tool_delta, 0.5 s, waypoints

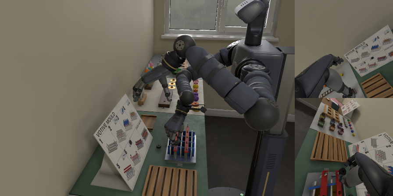R 131 703 1039, 1 100 0, -64 0 -77, 10, tips 15 30 124, 15 66 125, 7 45 63, -10 43 56, -22 41 51. L 18 386 861, 0 100 0, 98 0 -17, 96, tips 15 12 123, 21 -106 124, 4 -106 125, -13 -107 122, -28 -104 102. Base. Camera 813, 0 41 91, 100 1 0

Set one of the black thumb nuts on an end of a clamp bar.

R500500513499500500490t501508498i501492498m500500500r500500500l501499501 B500500500
